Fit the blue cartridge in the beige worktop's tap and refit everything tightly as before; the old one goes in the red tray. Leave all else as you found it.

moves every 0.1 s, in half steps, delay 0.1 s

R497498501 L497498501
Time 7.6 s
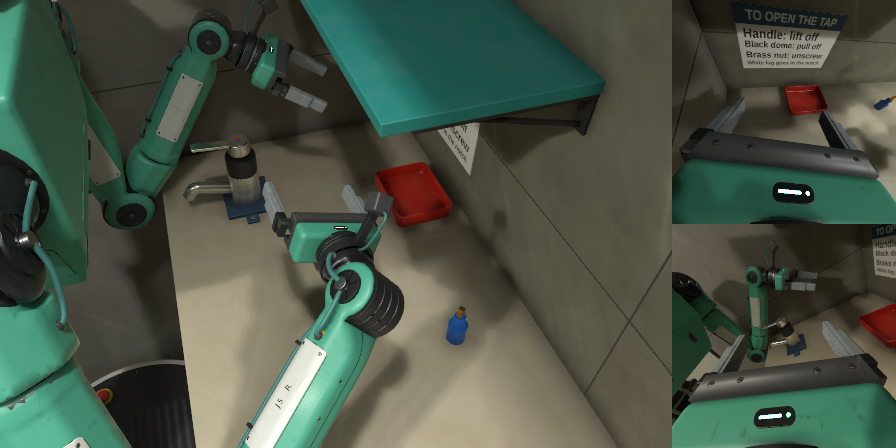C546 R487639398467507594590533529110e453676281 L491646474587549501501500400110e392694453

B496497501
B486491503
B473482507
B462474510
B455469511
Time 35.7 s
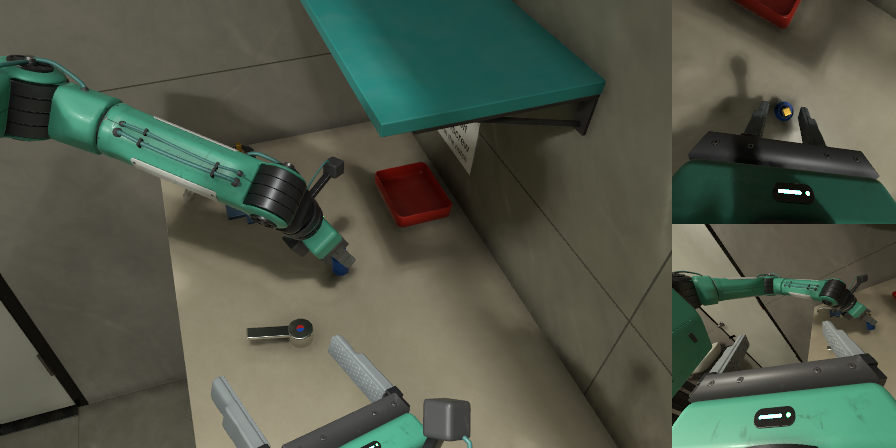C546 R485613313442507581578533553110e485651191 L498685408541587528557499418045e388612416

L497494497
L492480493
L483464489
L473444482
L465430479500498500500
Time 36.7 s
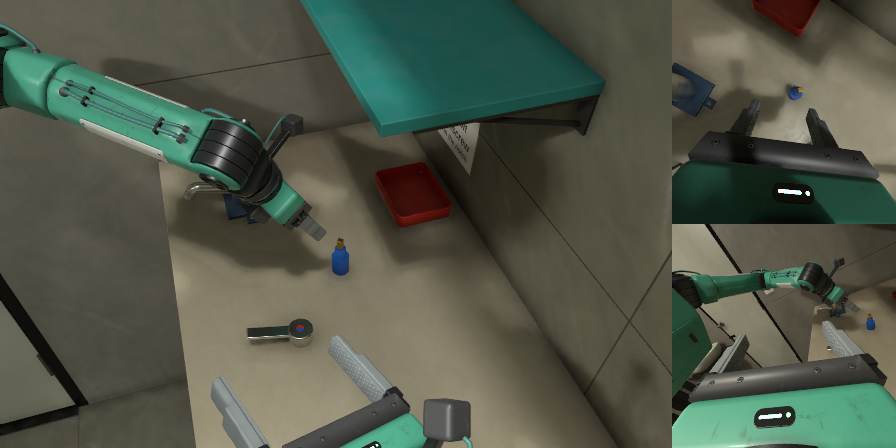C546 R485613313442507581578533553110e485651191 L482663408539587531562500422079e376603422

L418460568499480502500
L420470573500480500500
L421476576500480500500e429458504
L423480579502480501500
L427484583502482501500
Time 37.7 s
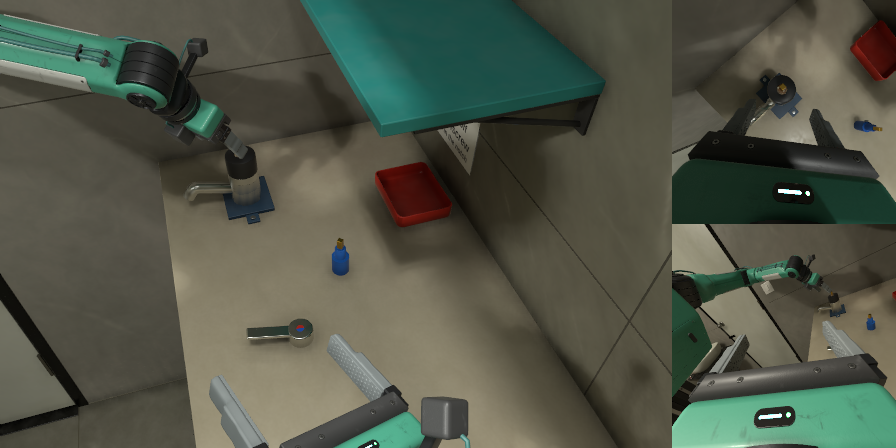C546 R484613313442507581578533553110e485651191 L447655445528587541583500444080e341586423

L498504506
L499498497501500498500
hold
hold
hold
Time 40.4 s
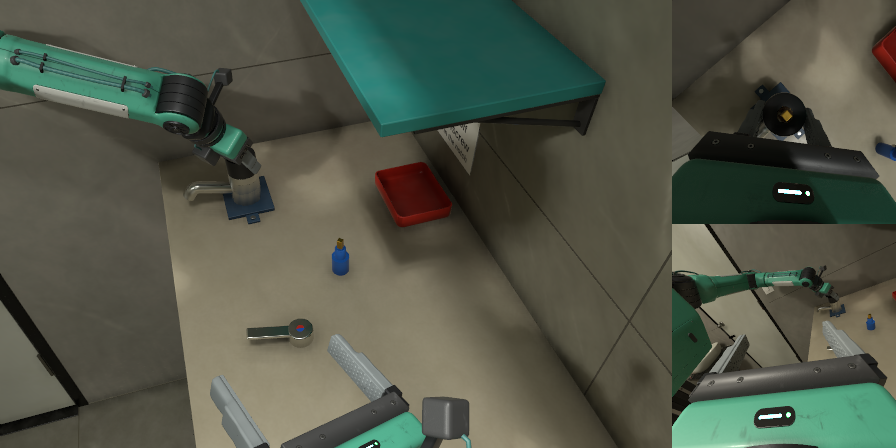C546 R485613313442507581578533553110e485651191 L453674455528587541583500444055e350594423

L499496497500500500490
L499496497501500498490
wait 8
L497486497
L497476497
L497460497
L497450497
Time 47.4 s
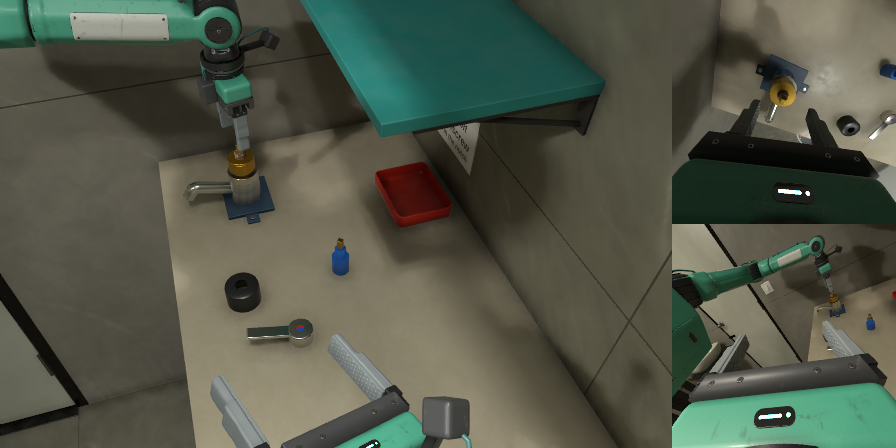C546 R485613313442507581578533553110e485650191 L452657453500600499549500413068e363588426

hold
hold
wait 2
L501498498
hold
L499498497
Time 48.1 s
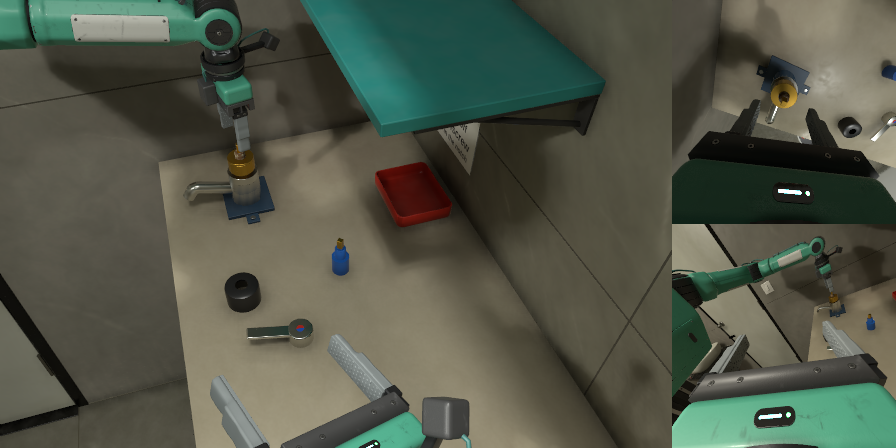C546 R485613313442507581578533553110e485650191 L451658453500600500549500413068e363588426

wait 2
L499514497
L498532499e515508500
L498546499
L499548497
L500546496
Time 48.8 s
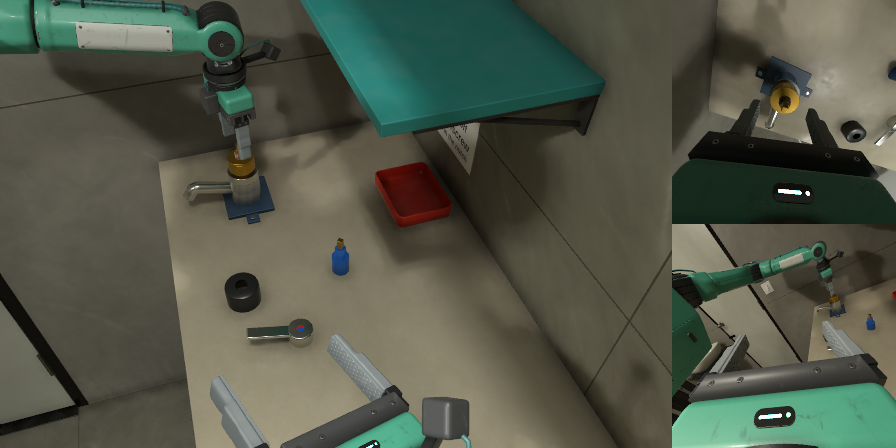C546 R485613313442507581578533553110e485650191 L451664453500600500549500413068e364589426

L499538497
L499528497
L499518497
L499508497
hold
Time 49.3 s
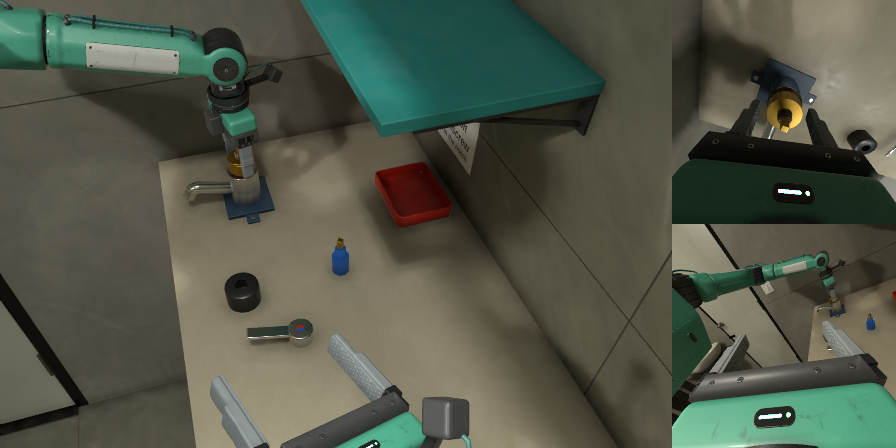C546 R485613313442507581578533553110e485650191 L451674453500600500549500413068e366593425

L499498497
L500496496500500500460
L499496497500500500460
L499496497500500500460
L501498498500500500460
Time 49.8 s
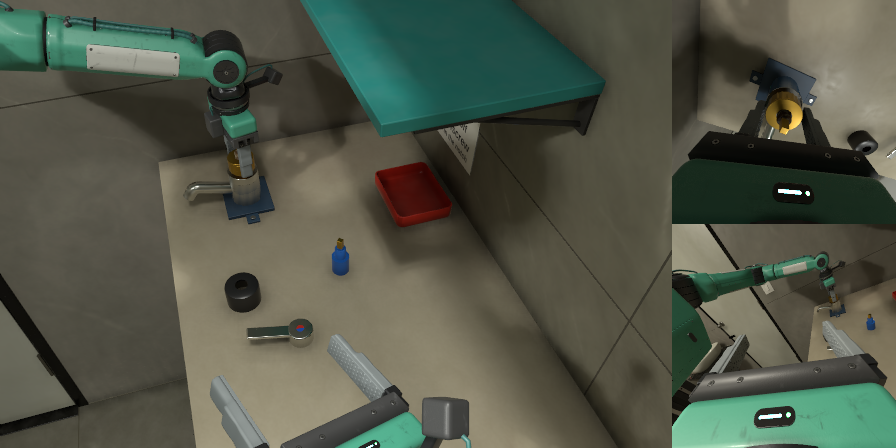C546 R485613313442507581578533553110e485650191 L451674453500600500549500413048e366594425

L501498498500500500490
L501498498500500500490
L499498497500500500490
hold
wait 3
L501498498500454500500
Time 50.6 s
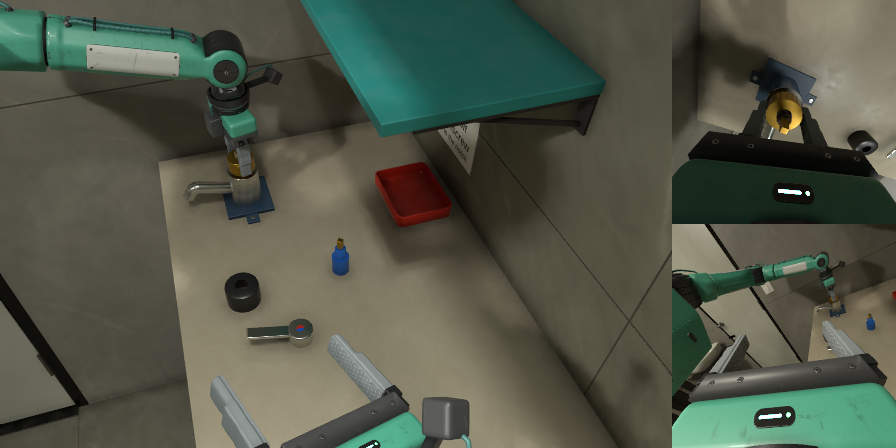C546 R485613313442507581578533553110e485650191 L451674453500600500549500413048e366594425

L501498498500408500500
L500498500502388501500e504500500
L498498499502386501500
L498498499502384501500
L497498501502386501500
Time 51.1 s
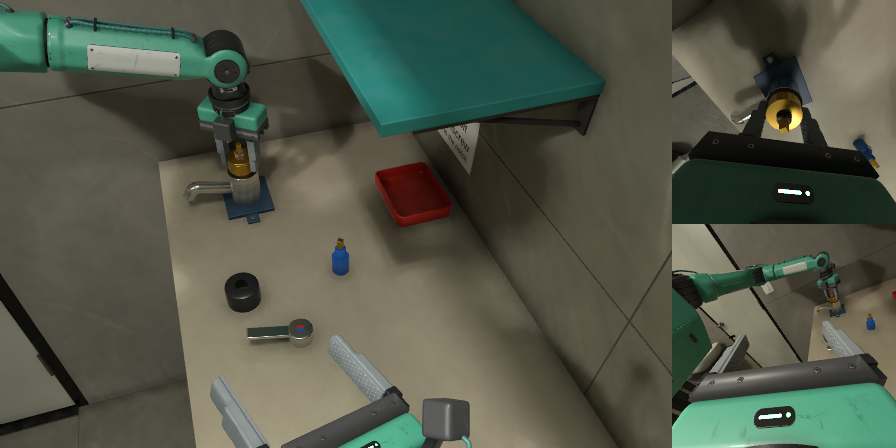C546 R485613313442507581578533553110e485651191 L452674453500600499595500468048e366594425

L497498501502386501500
L496498500502386501500e504502500
L496498500502386501500
L494498500504386502500
L494498500504386502500
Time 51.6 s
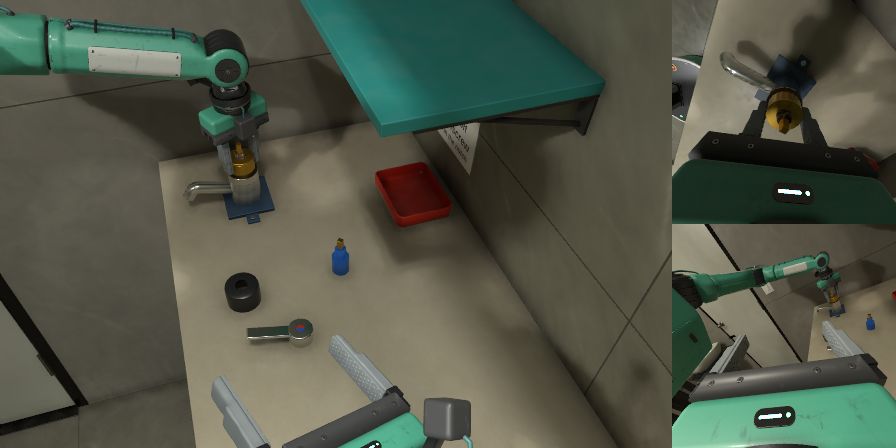C546 R485613313442507581578533553110e485651191 L452674453500600499569500572048e366595425

L494498500502384501500
L492498499502384501500e504502500
L493498497502386501500
L493498497501386503500
L491498496501386503500
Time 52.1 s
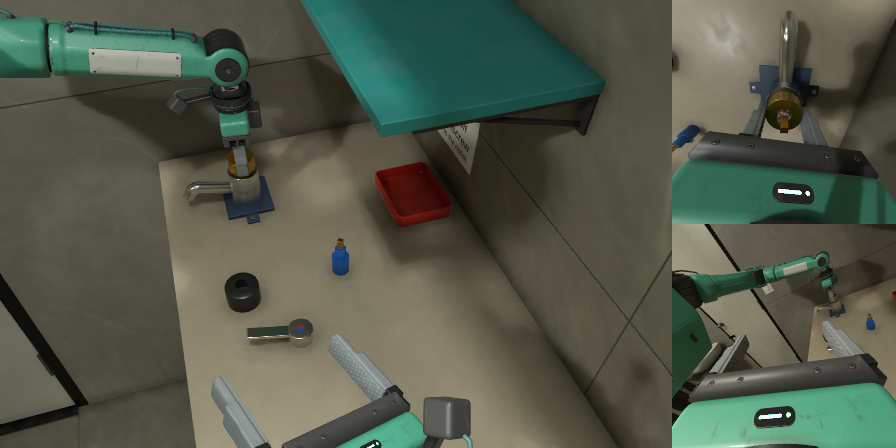C546 R485613313442507581578533553110e485651191 L452674454501600499472501596048e366597424

L492498494501386503500
L492498494501386503500
L492498493501386503500e507504499
L492498493501386503500
L494498493501386503500
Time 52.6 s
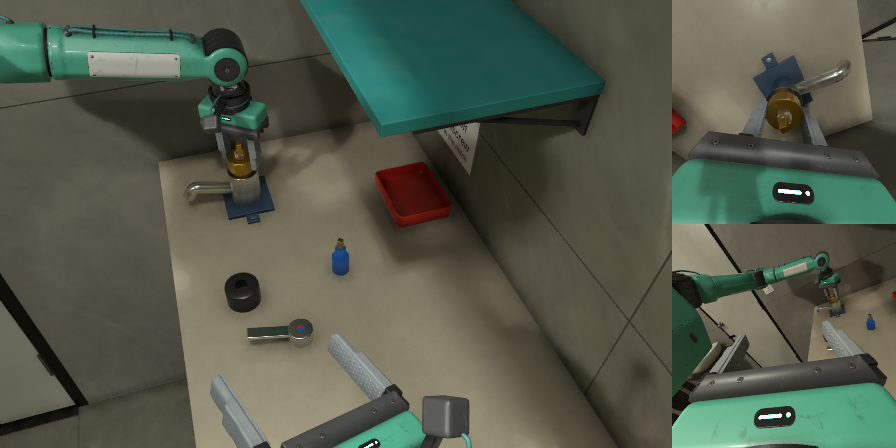C546 R485613313442507581578533553110e485650191 L452674454501600500406501535048e365599424

L495498491501386503500
L495498491501386503500
L497498492501386503500e507506499
L497498492499386502500
L499498493499386502500
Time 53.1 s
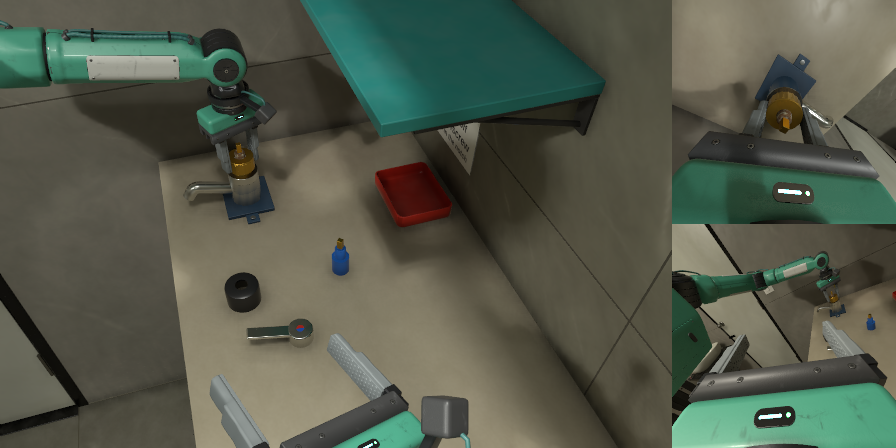C546 R485613313442507581578533553110e485650191 L452674454501600500429501430048e365601423

L499498493499386502500
L498498495499394502500e508508497
L500498496499430502500
L500498496
hold
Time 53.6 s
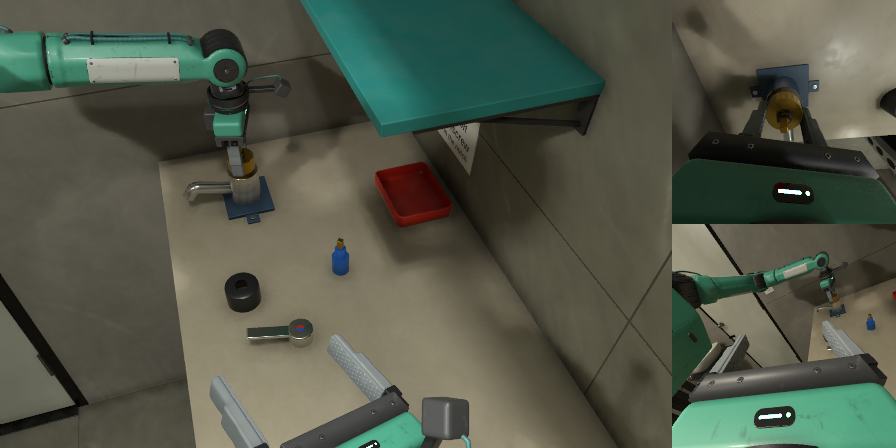C546 R485613313442507581578533553110e485650191 L451674453500600500503500400048e365603422

hold
L500498496500500500512
hold
hold
hold
L498496499499524502500
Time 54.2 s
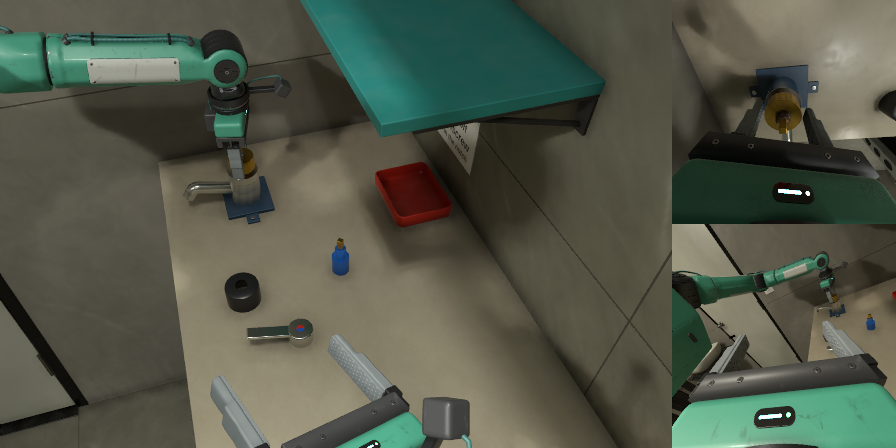C546 R485613313442507581578533553110e485651191 L452674453500600500503500400060e365603422

L498496499499568502500
L499498497500600500500
L499498497500610500500
L499496497498612499500e507488505
L499496497498614499500
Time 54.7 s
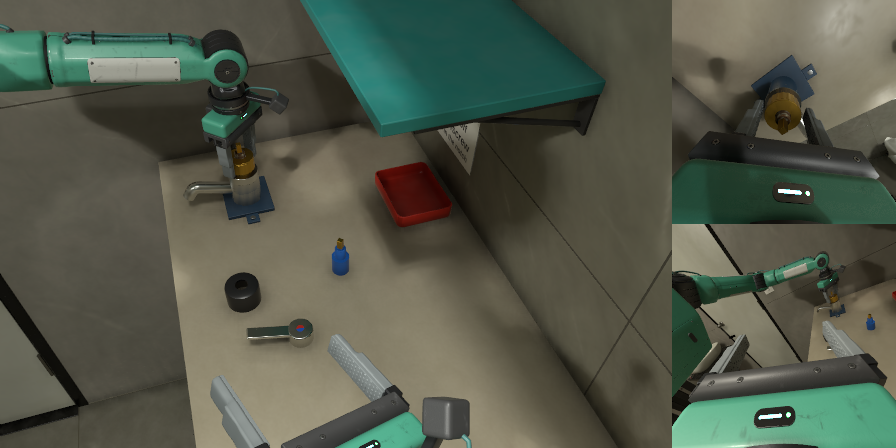C546 R485613313442507581578533553110e485650191 L451674453499600500445500417060e365602422

L499498497500614500500
L499498497500614500500
L499498497500612500500
L499498497499610502500e507490503
L499496497499612502500
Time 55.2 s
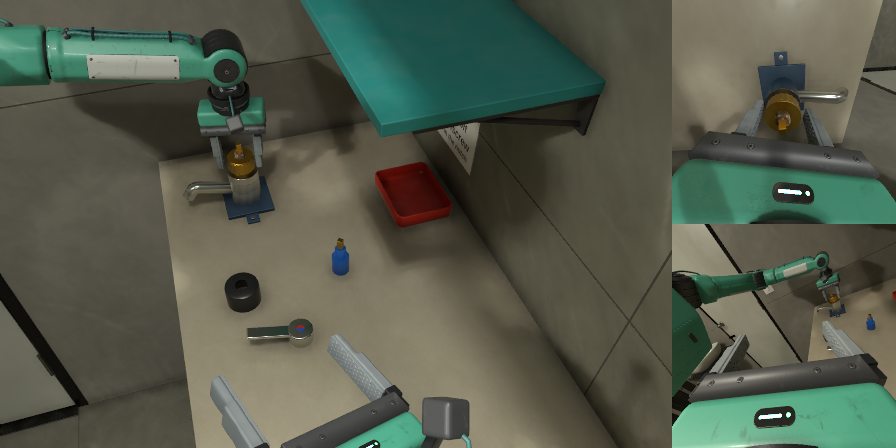C546 R485613313442507581578533553110e485651191 L451674453500600500400500504060e365600423

L500496500500612500500
L499498497498612499500
L499498497497612501500
L499496497499614502500e508492501
L499496497500612500500
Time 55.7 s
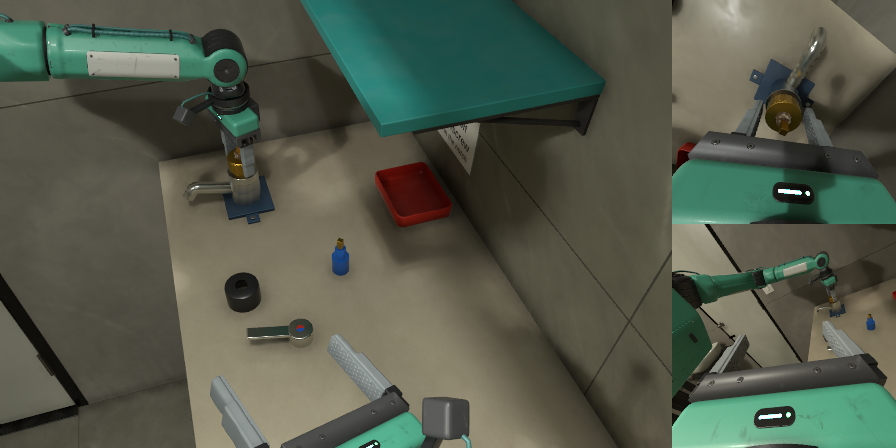C546 R485613313442507581578533553110e485651191 L451674453500600499451500587060e365598424

L499496497500612500500
L499498497500612500500
L499498497500612500500e507492503
L499498497498614499500
L501496498498614499500
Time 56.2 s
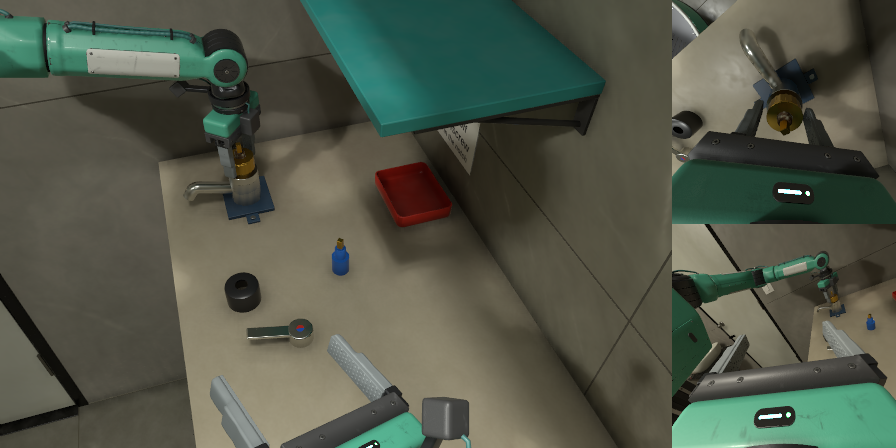C546 R485613313442507581578533553110e485650191 L451674453500600500540500592060e366596424

L499498497500612500500
L499498497500588500500
L499498497500544500500
hold
hold
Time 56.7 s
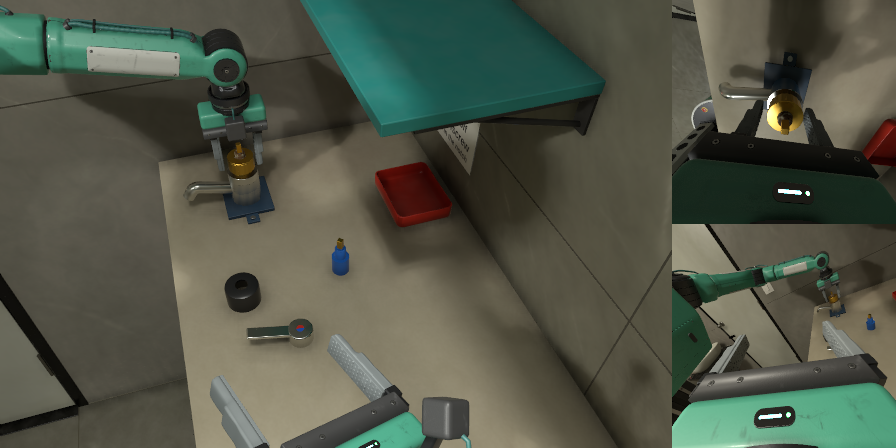C546 R485613313442507581578533553110e485650191 L452674453500600500597500525060e366595425

L499498497500500500460
L499498497500500500460
L495496496501500503460
L497496497502498501490
L497496497500474500490
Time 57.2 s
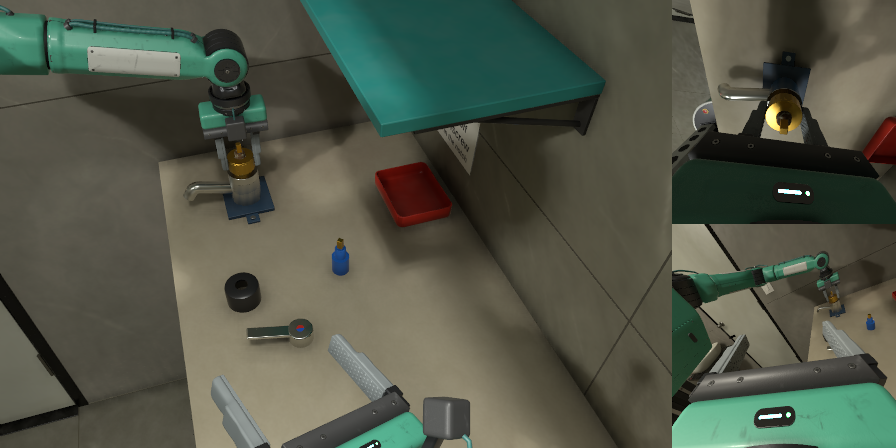C546 R485613313442507581578533553110e485650191 L452674453500600500597500524048e366595425

L497496497500432500490e506500500
L497496497500400500500
L497496497502388501500
L495496496502384501500
L495496496502386501500e503502499
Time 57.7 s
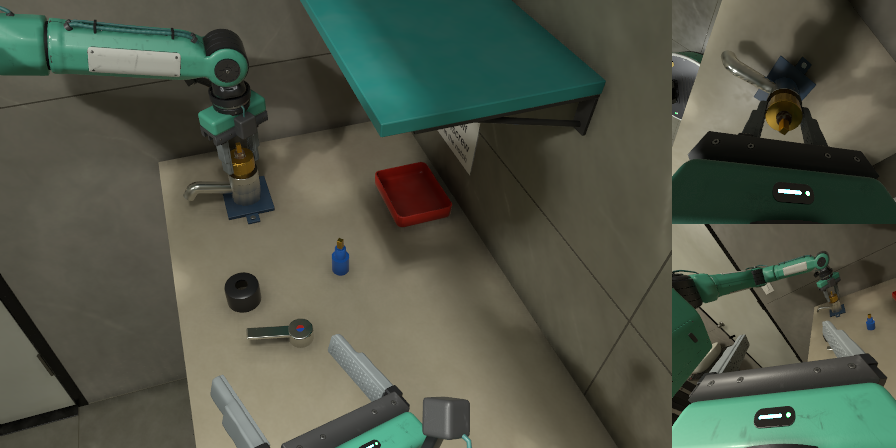C546 R485613313442507581578533553110e485651191 L452674453500600500565500576048e366596424

L495496496502386501500
L495496496502386501500
L495496496502384501500
L495496496502386501500
L495496496502386501500e504502500
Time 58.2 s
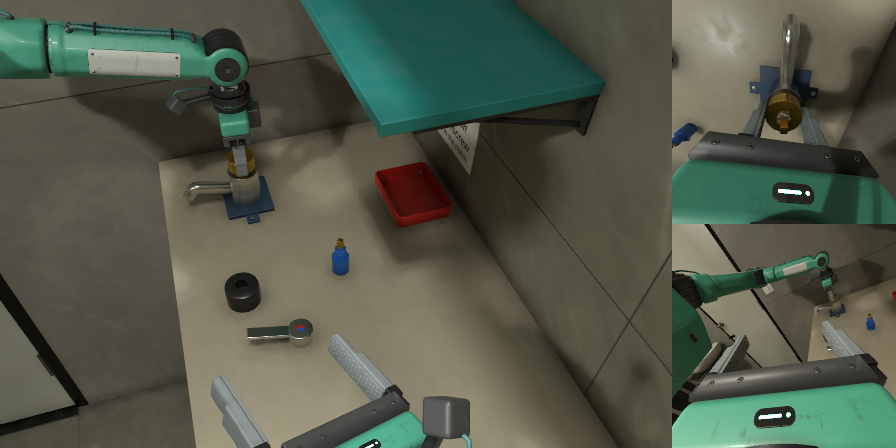C546 R485613313442507581578533553110e485651191 L452674453500600499469501595048e365597424

L495496496502386501500
L495496496502386501500
L495496496502386501500
L495496496501384503500
L495496496501386503500
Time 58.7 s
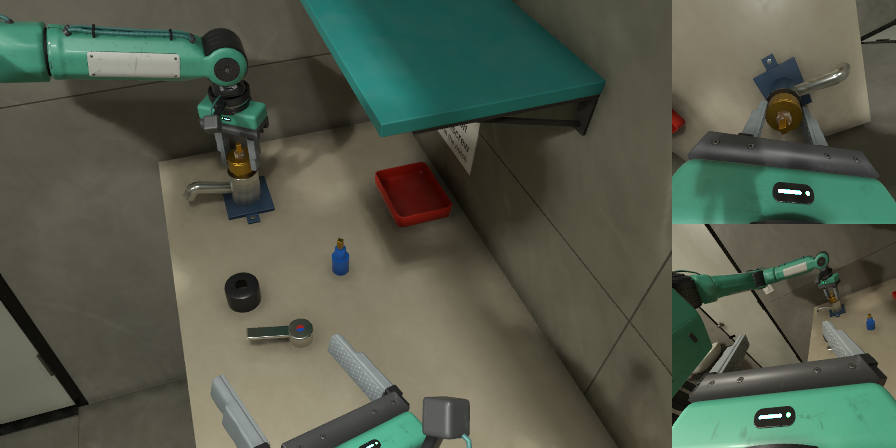C546 R485613313442507581578533553110e485651191 L452674453501600499406501534048e365599424

L495496496501388503500e507504499
L495496496501386503500
L495496496501386503500
L495496496501384503500
L495496496501384503500e508508497
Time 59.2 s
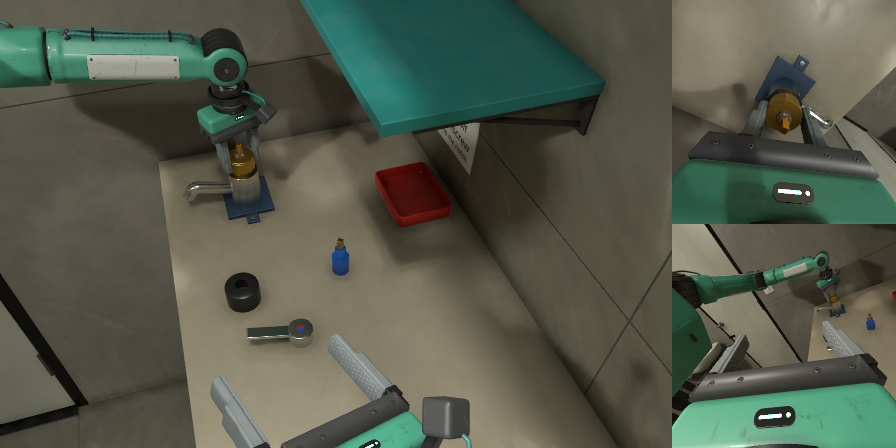C546 R485613313442507581578533553110e485651191 L452674453501600500422500438048e365601423

L495496496501384503500
L495496496501410503500
L495496496499452502500
hold
hold
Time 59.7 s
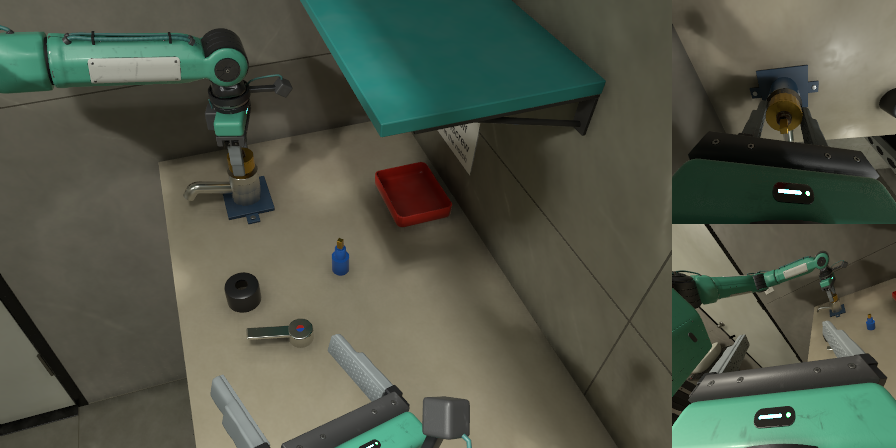C546 R485613313442507581578533553110e485650191 L452673453500600500502500400048e365603422

L495498496499500502512
hold
L497496497
hold
L501498498500506500500
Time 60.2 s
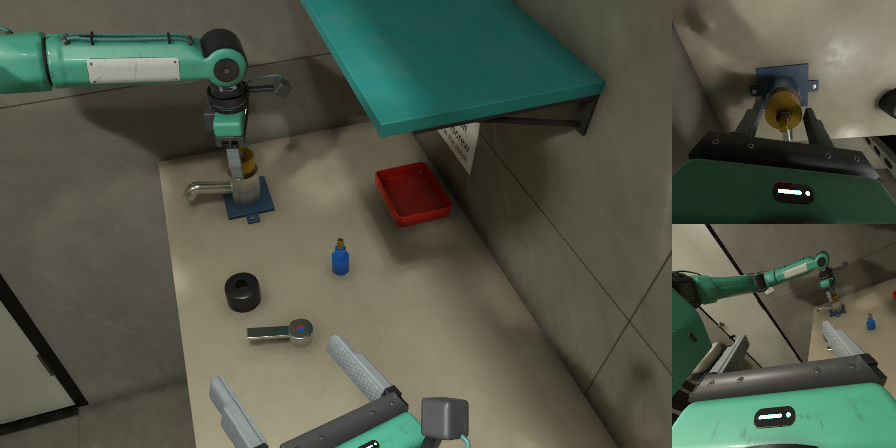C546 R484613313442507581578533553110e485650191 L451673453500600500503500400060e365603422

L501498498500544500500
L499498497500586500500e505490504
L499496497500608500500
L499496497500612500500
L499498497498612499500
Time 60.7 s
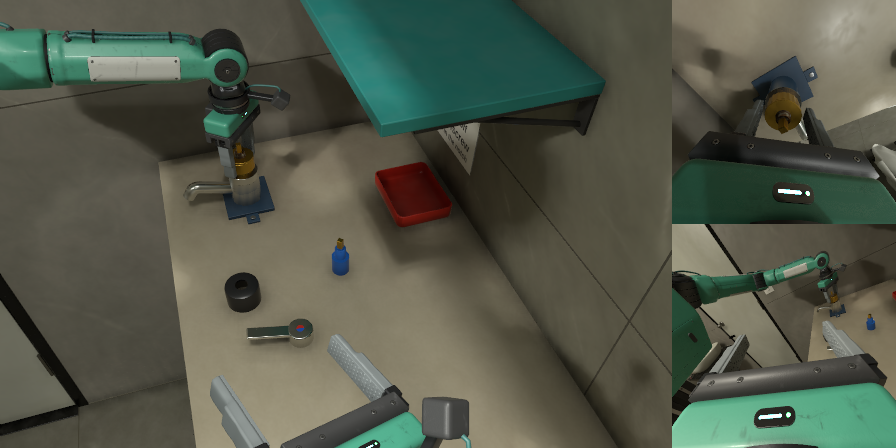C546 R485613313442507581578533553110e485651191 L451674453499600500462500407060e365601423

L499496497498612499500
L498496499500612500500e509492504
L499496497500612500500
L499498497500612500500
L499498497500614500500
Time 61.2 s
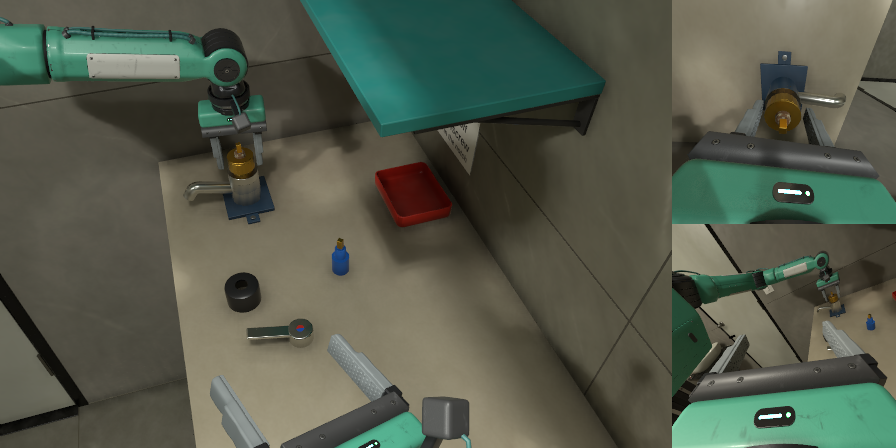C546 R485613313442507581578533553110e485650191 L451673453500600500400500493060e365599423

L499498497499614502500e507490503
L499498497499612502500
L500496500498612499500
L499496497498612499500
L499496497500612500500
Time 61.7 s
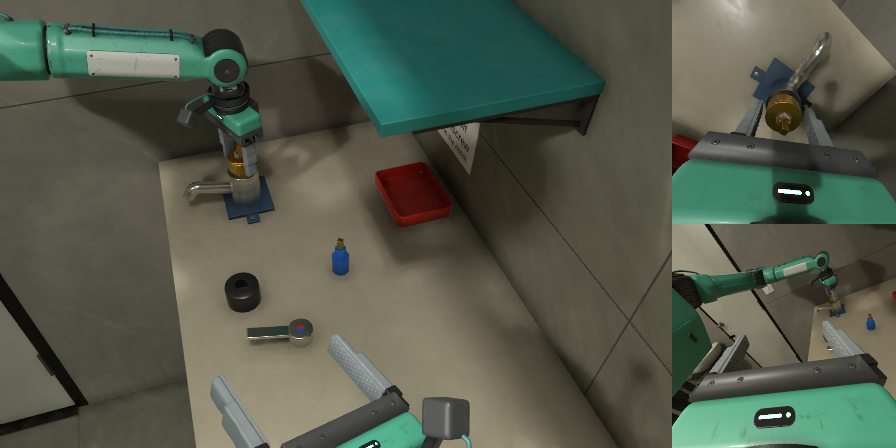C546 R485613313442507581578533553110e485651191 L451674453500600500435500576060e365598424

L499498497500614500500e506490502
L499498497499612502500
L499498497500612500500
L502498496500612500500
L499496497500614500500
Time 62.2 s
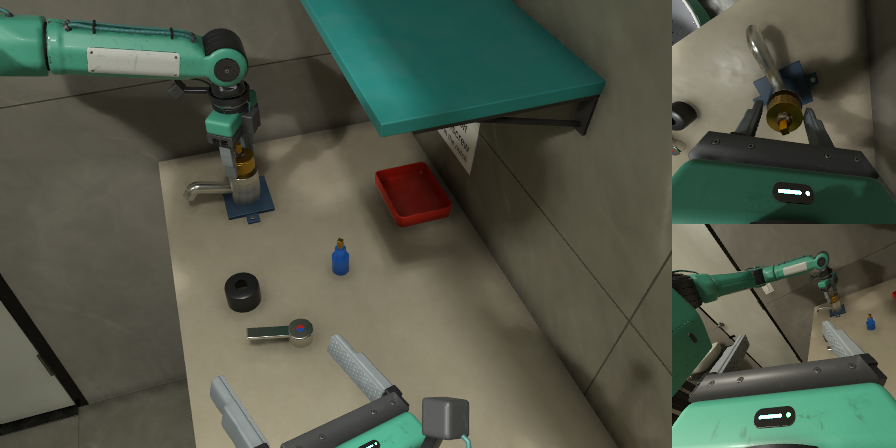C546 R485613313442507581578533553110e485651191 L451674453499600500530501595060e365596424

L499496497500612500500e507492503
L499498497500604500500
L499498497500568500500
L499496497500526500500
hold
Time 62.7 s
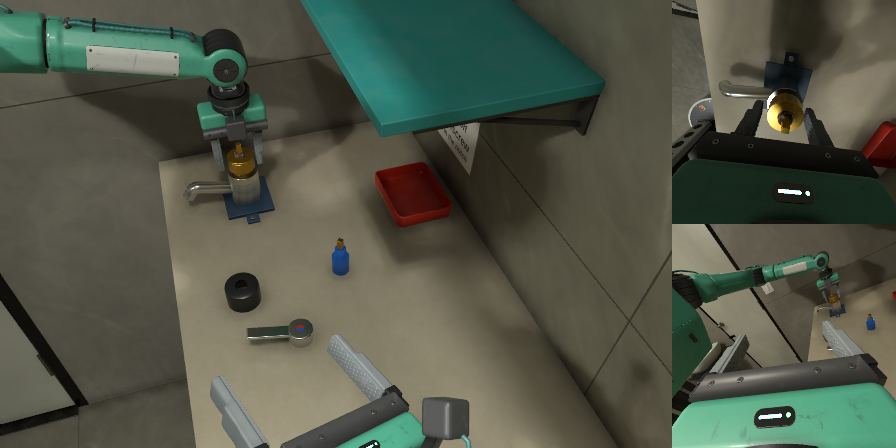C546 R485613313442507581578533553110e485651191 L451674453500600500597500526060e366595425

L499498497500500500460
L499498497500500500460
L499498497500500500460
L497498497500500500490
L497498497499492502490
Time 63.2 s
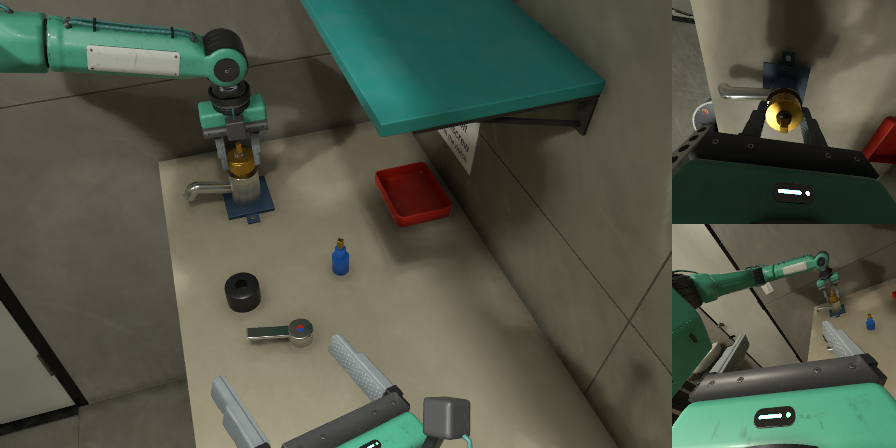C546 R485613313442507581578533553110e485651191 L452673453500600500597500524048e366595425

L496498498499454502490
L496498498500412500500
L496498498502392501500
L494498498502388501500e504502500
L494498498502386501500
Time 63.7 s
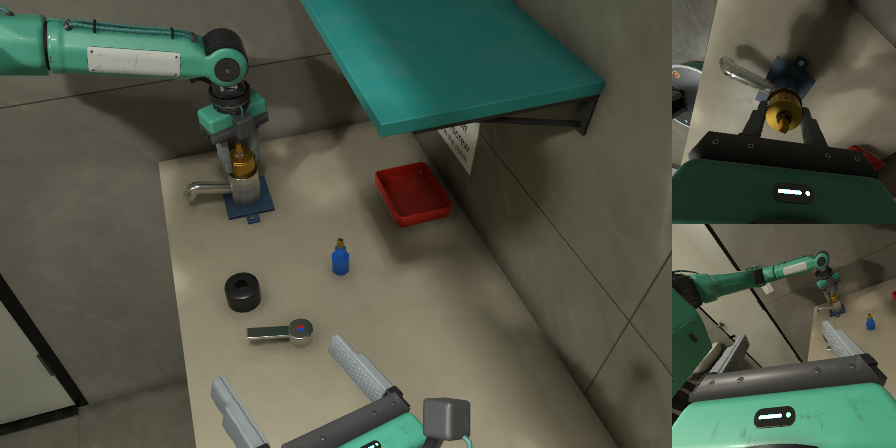C546 R485613313442507581578533553110e485651191 L452673453500600500572500569048e366596424

L495498496502384501500
L495498496502386501500
L495498496502388501500
L495498496502388501500e507506499
L495498496502386501500
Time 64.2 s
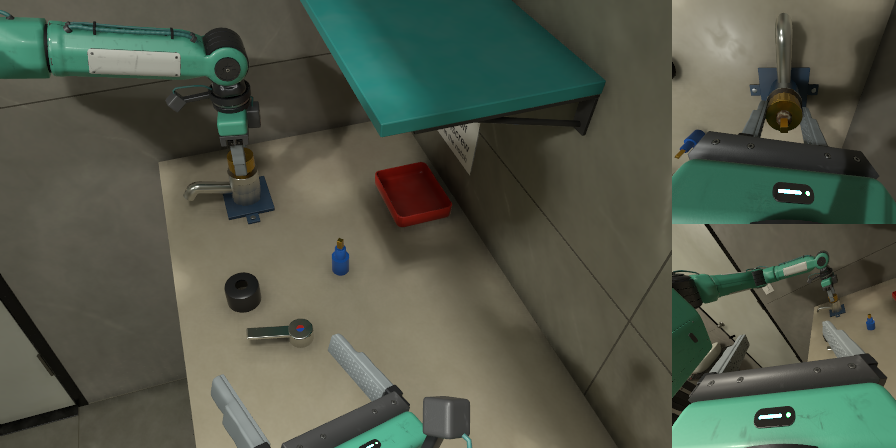C546 R485613313442507581578533553110e485651191 L452673453500600499479501598048e365597424

L495498496502386501500
L495498496502386501500
L495498496501388503500e505506498
L495498496501386503500
L495498496501386503500
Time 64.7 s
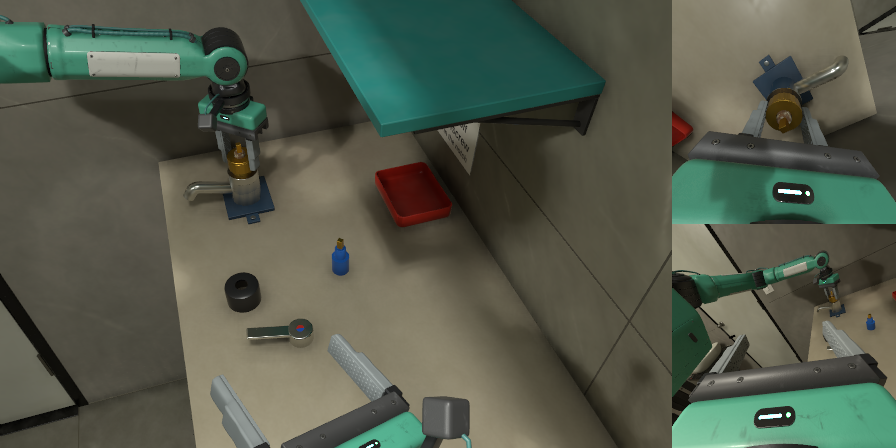C546 R485613313442507581578533553110e485650191 L452673454501600499406501533048e365599424

L495498496501386503500e505506498
L495498496501386503500
L495498496501388503500
L495498496501388503500
L495498496501386503500e510510497
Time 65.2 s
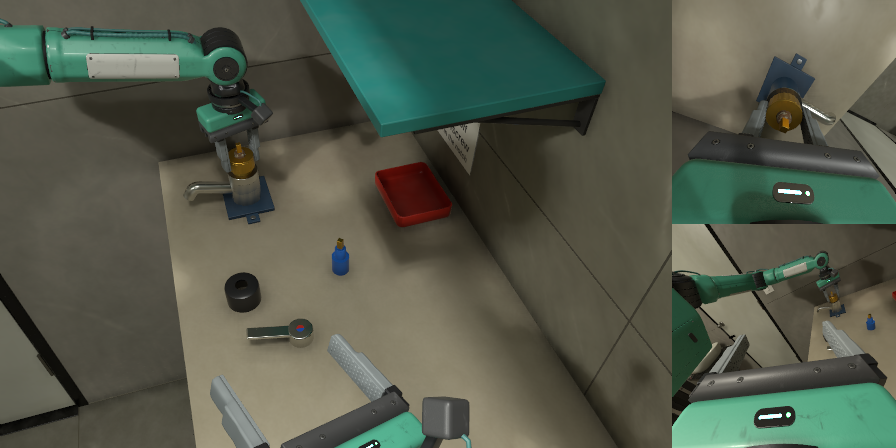C546 R485613313442507581578533553110e485651191 L452673454501600500416501445048e365601423

L495498496501386503500
L497498497501392503500
L497498497501432503500
L497498497499472502500
hold
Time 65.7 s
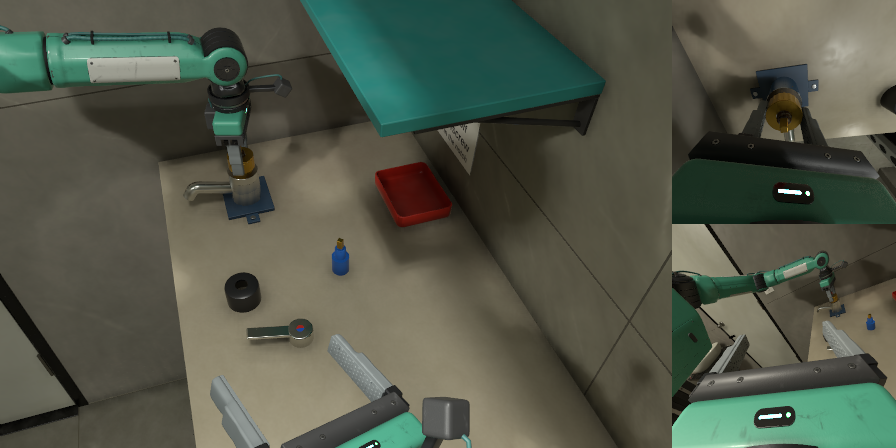C546 R485613313442507581578533553110e485650191 L452673453500600500501500400048e365603422

hold
L497498497499500502512
hold
hold
hold
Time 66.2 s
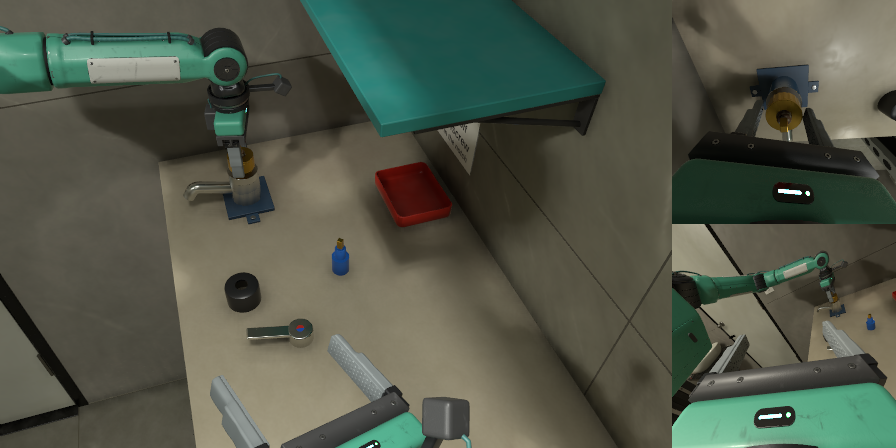C546 R485613313442507581578533553110e485650191 L451673453500600500504500400060e365603422

L499496497500508500500
L499496497500546500500e506494502
L499496497500588500500
L501496498500608500500
L499498497500610500500e507490505
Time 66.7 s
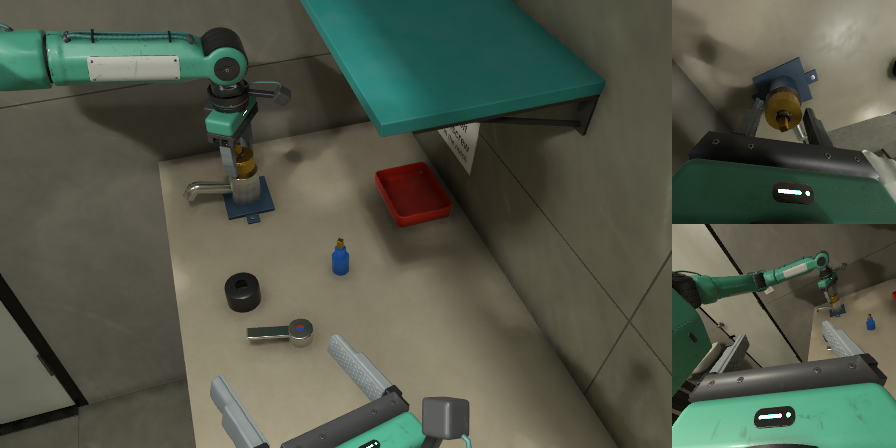C546 R485613313442507581578533553110e485650191 L451673453500600500462500407060e365602422

L499498497498612499500
L499498497498614499500
L499498497500614500500
L499498497500612500500
L499496497499612502500e506488502
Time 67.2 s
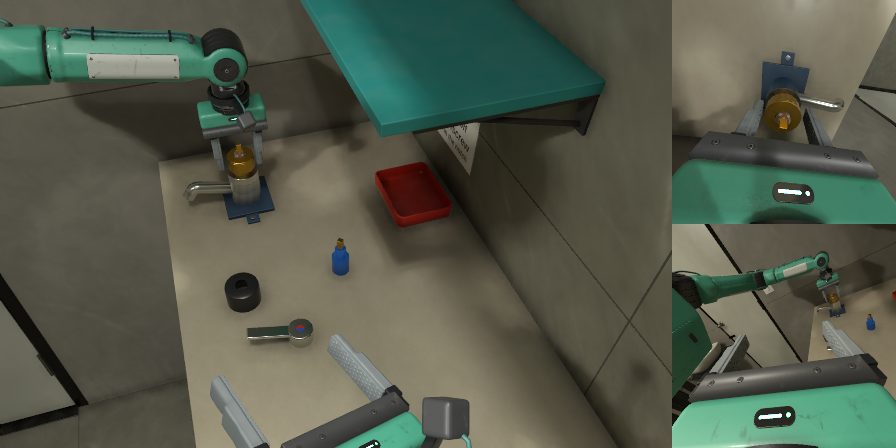C546 R485613313442507581578533553110e485651191 L452673453500600500401500484060e365600423

L499496497499612502500
L499496497500614500500
L499498497498612499500
L498498499498612499500
L499498497500612500500e507490503
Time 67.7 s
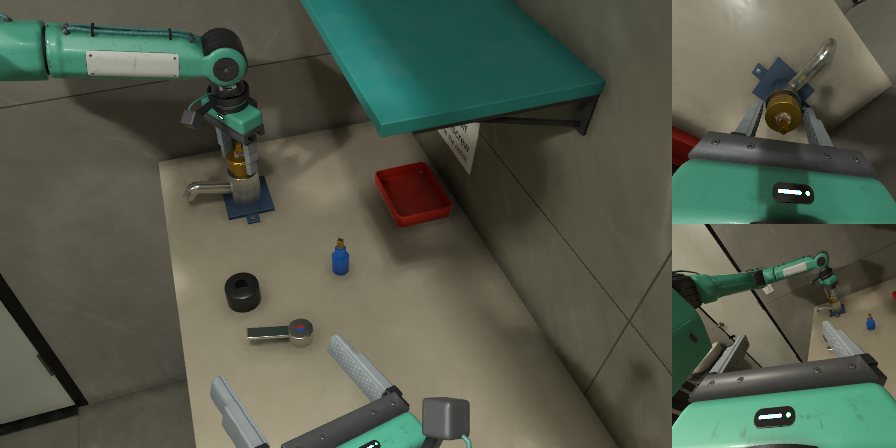C546 R485613313442507581578533553110e485651191 L451673453500600500434500575060e365598424

L499498497500614500500
L501496498500614500500
L499498497499612502500
L499496497500612500500
L499496497500614500500
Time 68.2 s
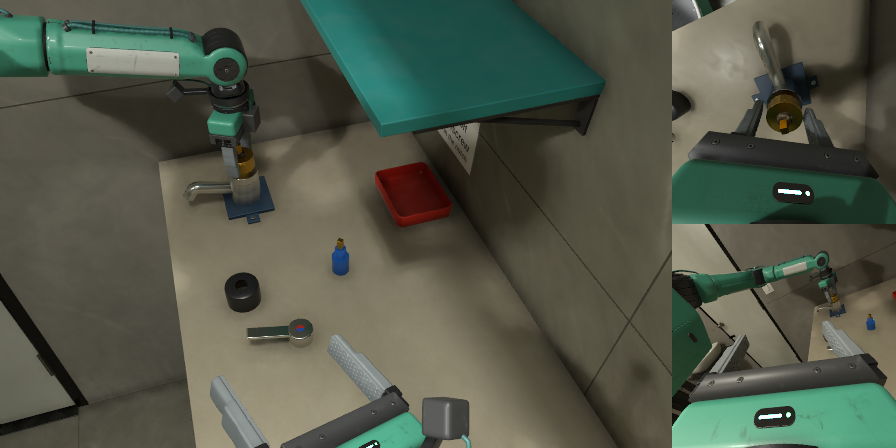C546 R485613313442507581578533553110e485650191 L451673453499600500530501595060e365596424

L499498497500612500500e507492503
L501498498500612500500
L501496498500604500500
L499496497500566500500
L499498497500526500500
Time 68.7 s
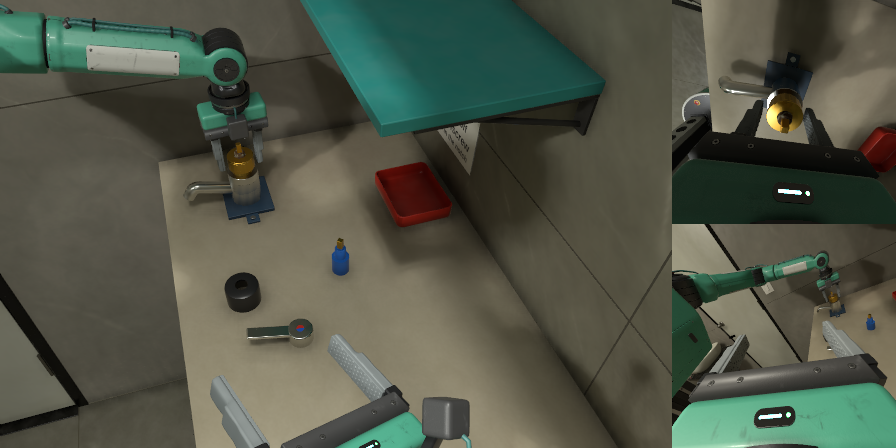C546 R485613313442507581578533553110e485651191 L452673453500600500596500529060e366595425

hold
L499498497500500500460
L499496497500500500460
L499496497500500500460
L497496497500500500490
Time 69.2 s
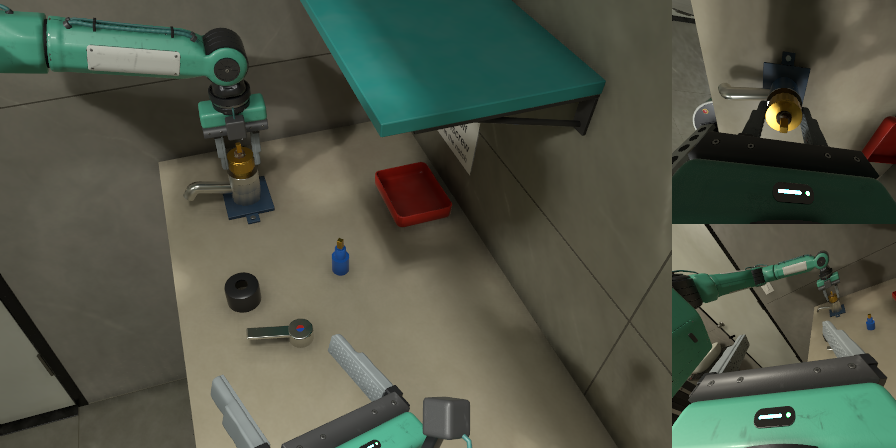C546 R485613313442507581578533553110e485651191 L452673453500600500597500524048e366595425

L497496497500492500490
L497496497500454500490
L497496497500412500500
L497496497502390501500e503500499
L495496496502386501500
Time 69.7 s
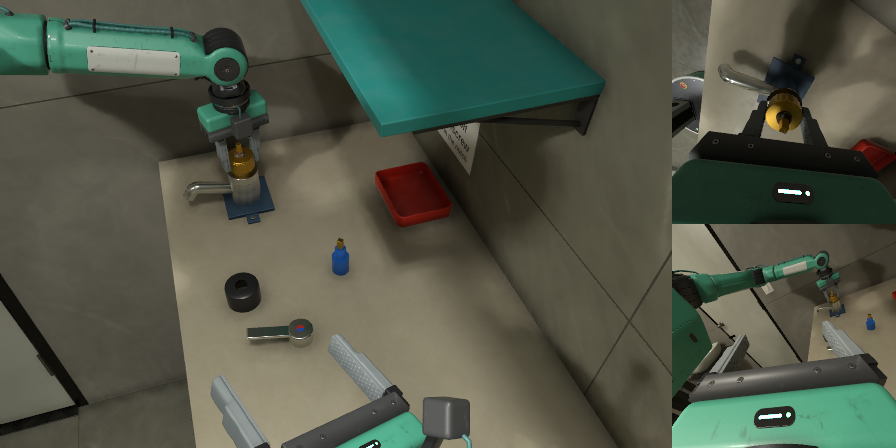C546 R485613313442507581578533553110e485651191 L452673453500600500579500561048e366596425

L495496496502386501500
L495496496502384501500
L495496496502386501500
L495496496502388501500e507506499
L495496496502386501500
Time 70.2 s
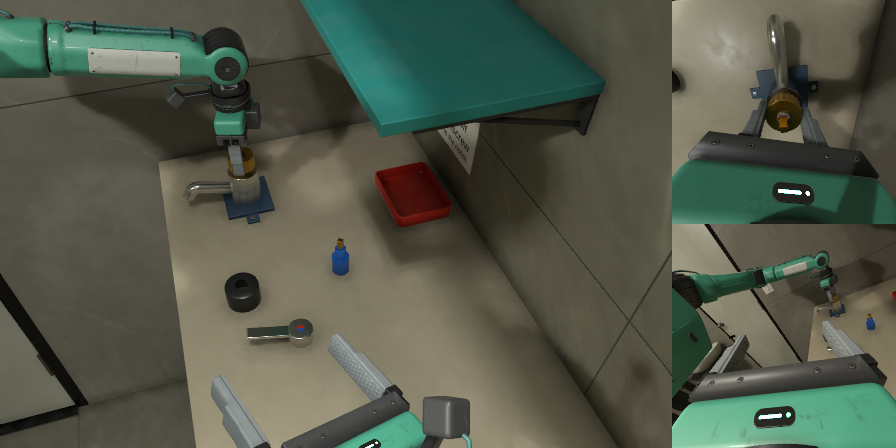C546 R485613313442507581578533553110e485651191 L452673453500600499490501599048e365597424

L495496496502384501500
L495496496502386501500e507508499
L495496496502386501500
L495496496502386501500
L495496496502384501500e504504500
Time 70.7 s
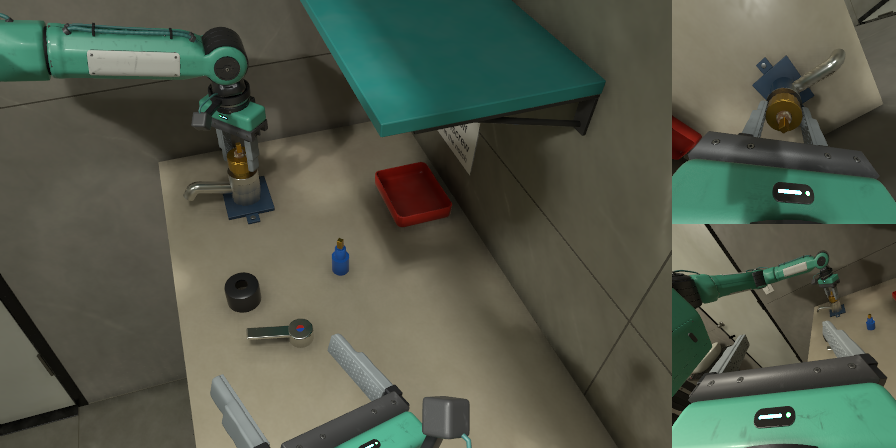C546 R485613313442507581578533553110e485650191 L452673453501600499410501543048e365598424

L495496496501386503500
L495496496501386503500
L495496496501386503500
L495496496501386503500
L495496496501388503500e507506499
